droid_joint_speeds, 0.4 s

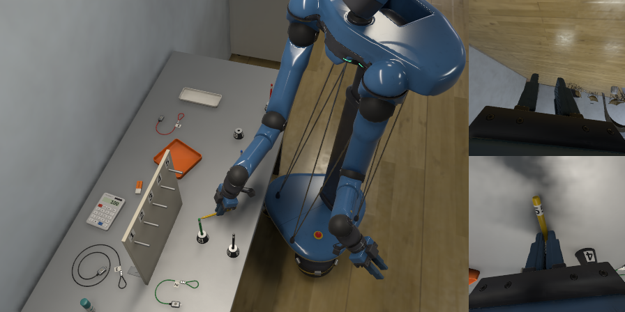R joints -35 33 70 -14 -88 42, 604 86 23, 34 -6 -94, 14 99 -1, 7. L joints 41 -2 120 -51 -96 65, 241 586 95, -37 70 -61, -86 -50 -6, 30. Torso joints 668. Base. Camera 898 853 1476, -26 -54 -80, -89 46 -2

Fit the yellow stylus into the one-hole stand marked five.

[-0.09, -0.02, 0.28, -0.30, -0.21, -0.74, 1.00, 0.00, 0.00, 0.00, 0.00, 0.00, 0.00, 0.68, 0.000, 0.000, 0.000, 0.000]
